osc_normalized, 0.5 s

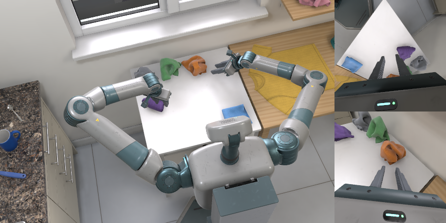R 756 -168 848, 49 51 -71, 72 -70 0, 38. L 518 180 1002, 21 -15 -97, 57 82 0, 40. Base. Camera -485 254 2536, 52 -5 -85, -22 -97 -8

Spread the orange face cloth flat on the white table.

[0.224, 0.059, -0.031, 0.032, -0.020, 0.271, 0.40, 0.000, 0.000, 0.000, 0.000, 0.000, 0.000, 0.38, 0.000, 0.000, 0.000]
